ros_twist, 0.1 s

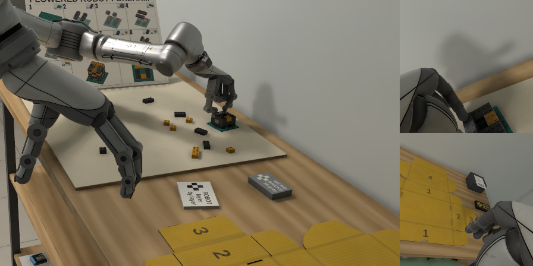R 489 -402 281, 0 0 -100, 100 0 0, 104, tips 9 -10 133, 25 112 135, 7 113 135, -11 113 131. L 694 471 44, 9 -9 -99, -76 -65 -1, 9, tips 17 -33 120, 18 -68 121, 7 -47 80, -11 -43 71. Base. Camera 619 -997 598, 2 92 -39, 100 2 8

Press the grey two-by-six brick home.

right_twist: {linear: {x: 0.003, y: 0.000, z: -0.002}, angular: {x: 0.00, y: 0.00, z: 0.00}}
right_gripper: {position: 0.104}
right_thumb: {thumb_x: 0.000, thumb_y: 0.000, thumb_z: 0.000}
right_index: {index_x: 0.000, index_y: 0.000, index_z: 0.000}
right_middle: {middle_x: 0.000, middle_y: 0.000, middle_z: 0.000}
right_ring: {ring_x: 0.000, ring_y: 0.000, ring_z: 0.000}
left_twist: {linear: {x: 0.000, y: 0.000, z: -0.008}, angular: {x: 0.33, y: 0.27, z: 0.00}}
left_gripper: {position: 0.011}
left_thumb: {thumb_x: 0.000, thumb_y: -0.016, thumb_z: -0.006}
left_index: {index_x: 0.000, index_y: 0.000, index_z: 0.000}
left_middle: {middle_x: 0.000, middle_y: 0.000, middle_z: 0.000}
left_ring: {ring_x: 0.000, ring_y: 0.000, ring_z: 0.000}
cmd_vel: {linear: {x: 0.000, y: 0.000}, angular: {z: 0.00}}
